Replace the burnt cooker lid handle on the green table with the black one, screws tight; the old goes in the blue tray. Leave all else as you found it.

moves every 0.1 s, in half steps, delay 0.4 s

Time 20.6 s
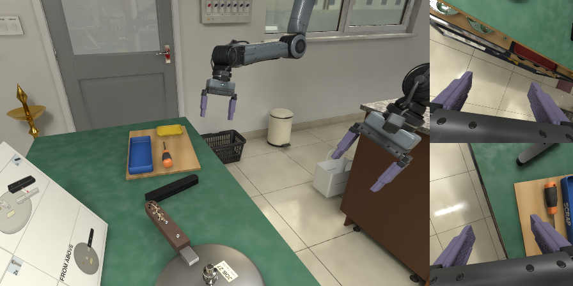C528 R502593469487594467405479478094e583540536 L577587369460592507449472582094e674494369

hold
B501500504
B503501514
B505502527
B507502540
B509503552
B511504561
B512504567
B513505571
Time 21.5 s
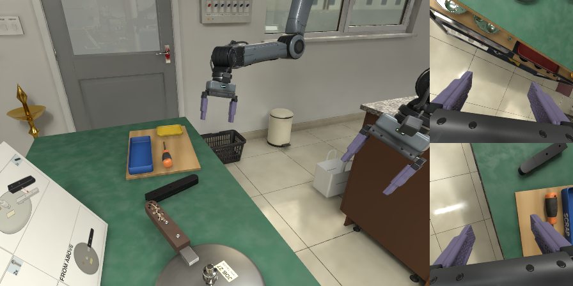C528 R503593457489594466407479471094e578540531 L586587364460592504443472577094e682494371

B513505572
B512505571
B512504567
B511503560
B509503551
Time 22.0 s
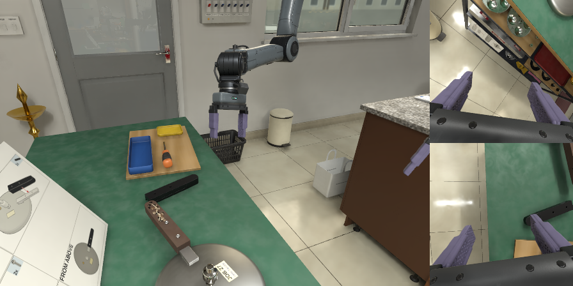C528 R514593421498594465418479448094e567540512 L617587352460591494425472560094e709494384

B507503541
B505502528
B503501515
hold
hold
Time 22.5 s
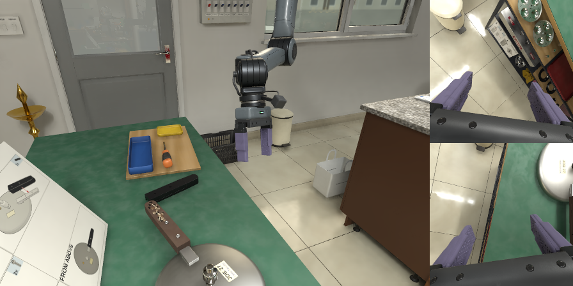C528 R529593394506594465431479431094e562540494 L646587349463591485414472542094e728494400

hold
hold
hold
R494502505498488505500 L488494504503502501500
R487504513496472511461 L474484511504504503460
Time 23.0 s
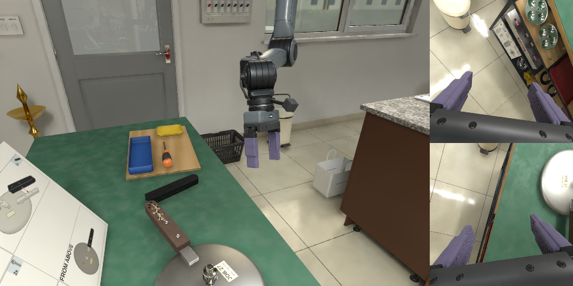C528 R532593391507594466433479429094e561540491 L649587349463592484413472540094e730494402

R472506525493452517500 L451470518507508505460
R462508535488432526500 L432460525512510505460
R453510541486416534500e438502538 L412450530515512508500
R449512546485406537500e418496546 L406446536518514509468
R447512546484402539500 L402442538518516509500
R448512548485404541500 L402442538518516509500e438526457
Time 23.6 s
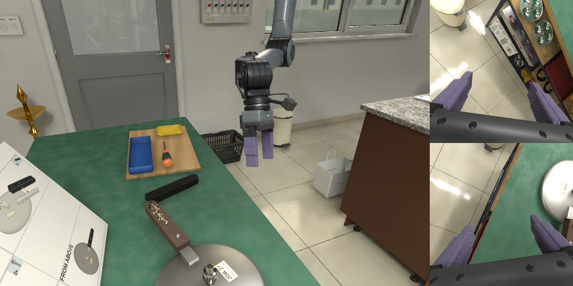C528 R528594395507593463458469414088e556541496 L641582352460591490415468543091e726497399

R448512548483404542500 L404442537516514510500e439508450
R447512546484404544500 L403440535517514512500e442488442
R447512546483406547500 L404440537517516512500e438478439
R449510546481406547500 L406440536516516510500e435480445
R449512550481406547500 L404442537517514512500e428484451
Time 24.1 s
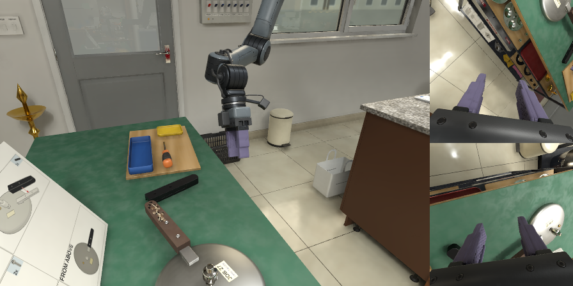C528 R514597408508590457553459426055e533537512 L615567363453587510425454547052e711504388

R446512549480408550500 L404442537517514512500e429476453
R448512548479408553500 L404440537517514512500e428476458
R450510547480410555500 L405438534517514512500e424478464
R448510548481410556500 L406440536517514512500e418488474
R448512548481410556500 L404438537515514513500e418486478
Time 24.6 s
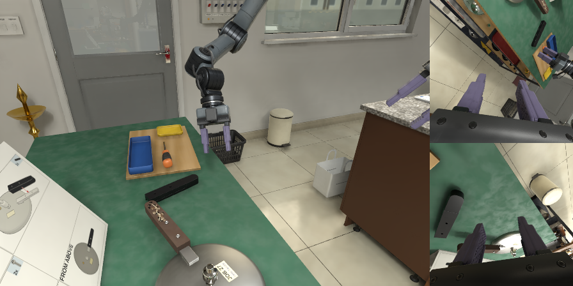C528 R499601421510586450599492507055e515526527 L588550373447579530437439549052e692498373

R448512548479412557500 L404440537515514513500e417480481
R450512547478414558500 L407440533516512514500e415484487
R450512547479414560500 L405438534516512514500e411490495
R448512548478414563500 L406438536515512513500
R445510547477416565500 L406438536515512513500
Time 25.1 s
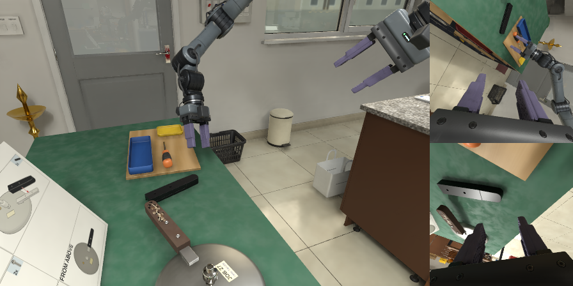C528 R485604435512582444549544575055e504514536 L561533384444567549451426546052e669493366

R448510548478418564500 L408440535516512514500
R450512547478418564500 L408440535516512514500
R449512546478420567500 L409440532515512513500
R450510547476422568500 L422448528513510512500
R453510546478426564500 L440460523512506510500
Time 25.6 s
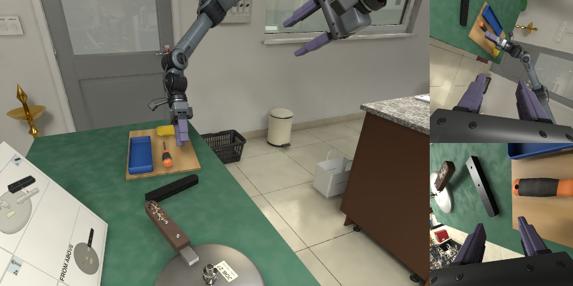C528 R470607448513577438451560564055e498505538 L535516394444551566466414538052e643488367

R462510537482440554500 L462474514507504505500
R472506525486456538500 L480486505502502504500
R483504515492474524500 L494496501501500502500
R494502505496488511500 L498500501
R499502503
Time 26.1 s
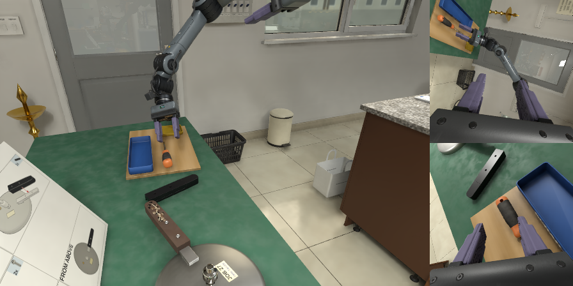C528 R457610461515572432401516496055e495503534 L514502402446536577479407529052e622479373

hold
hold
hold
hold
hold
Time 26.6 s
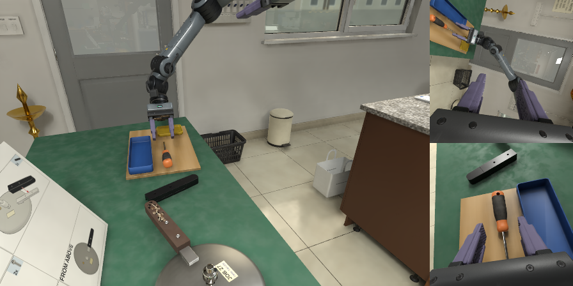C528 R454611464516571431403500478055e494503532 L512501402446535577480406529052e621479373

L500504500
Re497502508 L500508500e498508501
L500510500e500512500
R500498500e496504513 L500512500e500514500
Re496502515 L500514500e500516500
Re495504516 L500518500e500518500
Re495504516 L500522500e500520500
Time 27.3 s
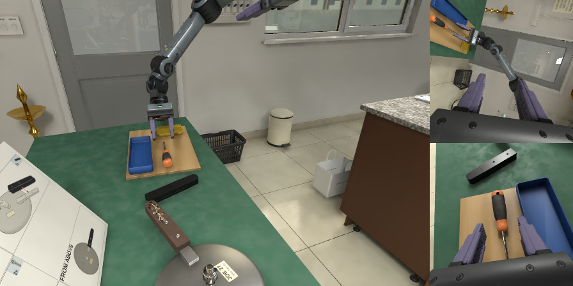C528 R454611464516571431402500478055e494503533 L512503402446535577480406528052e621481373

Re496504518 L500524500e500524500
Re496506518 L500526500e500526500
Re495506521 L500528500e500528500
Re495508521 L500530500e500532500
Re495508521 L500532500e500534500
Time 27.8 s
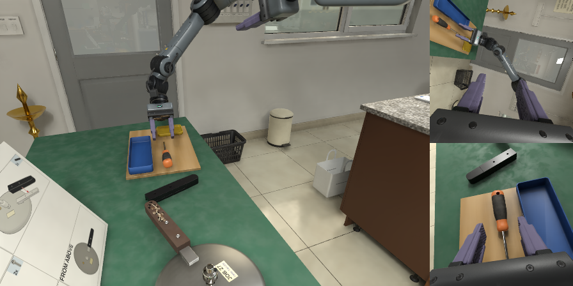C528 R454611464516571431402500478055e493505538 L512508402446535577480406529052e621486373

Re496508520 L500534500e498534501
Re496510520 L500536500e498536501
Re496510520 L500538500e500538500
Re496512520 L501540502e500540500
Re498512519 L500540500e500540500
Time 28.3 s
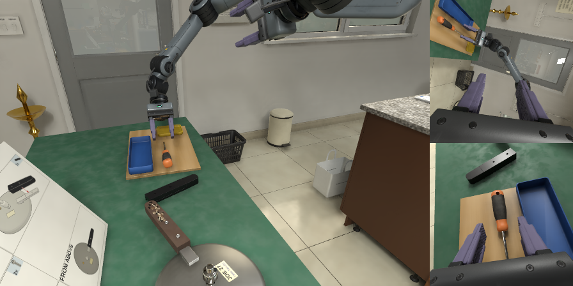C528 R454611464516571431402500478055e491507543 L512517402446535577480406529052e621495373

Re497512517 L500542500e500540500
Re497510517 L500544500e500540500
Re499512516 L500544500e500542500
Re499514516 L500544500e500542500
Re501512515 L500546500e500542500
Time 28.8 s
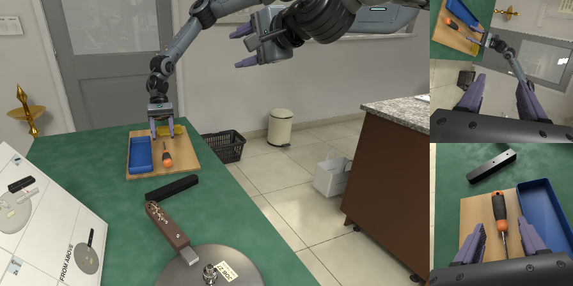C528 R454611464516571431402500478055e490510549 L512528402446535577480406529052e621506373

R499498498e500512513 L500544500e500540500
Re500514513 L500540500e500540500
Re503514514 L500540500e500540500
Re502514513 L500538500e500540500
Re502516513 L500540500e498540501
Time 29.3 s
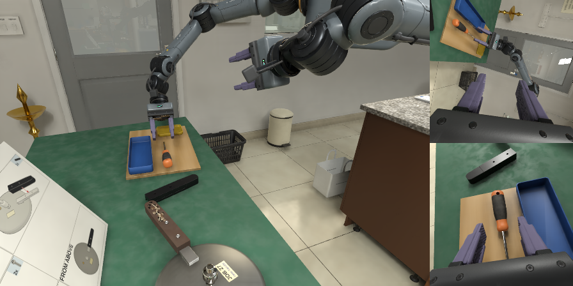C528 R454611464516571431402500478055e490514553 L512541402446535577480406529052e621518373

Re504516512 L500538500e498538501
Re503514510 L500536500e500536500
Re503516510 L500536500e500536500
Re504516512 L500536500e500536500
Re503516510 L500536500e500536500
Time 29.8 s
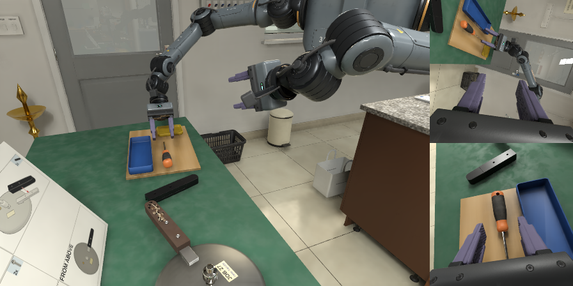C528 R454611464516571431402500478055e491518556 L512552402446535577480406529052e621529374

Re504516509 L500538500e500536500
Re504518509 L500536500e500536500
Re504518509 L500534500e500536500
Re504520509 L500532500e500534500
Re504518509 L500530500e500534500
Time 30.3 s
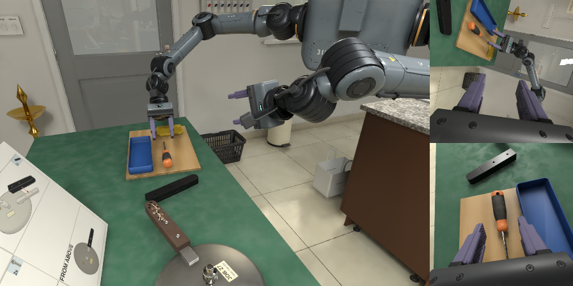C528 R454611464516571431402500478055e492522559 L512562402446535577480406529052e621539374

Re504520509 L500528500e499534498
Re506520508 L500526500e499532498
R500500500e505516506 L500524500e500526500
Re502512504 L500522500e500520500
Re502510504 L500520500e500518500
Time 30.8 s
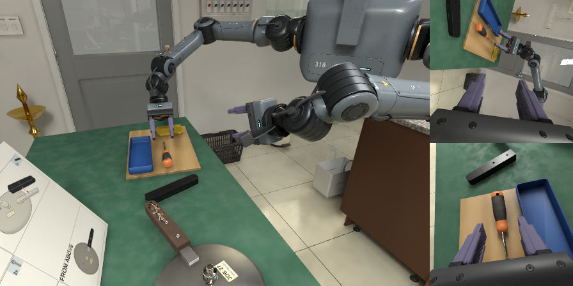C528 R454611464516571431402500478055e493527561 L512571402446535577480406529052e621549373

Re502510504 L500518500e500518500
R500502500 L500514500e500514500
L500510500e500510500
L500508500e500508500
L500506500
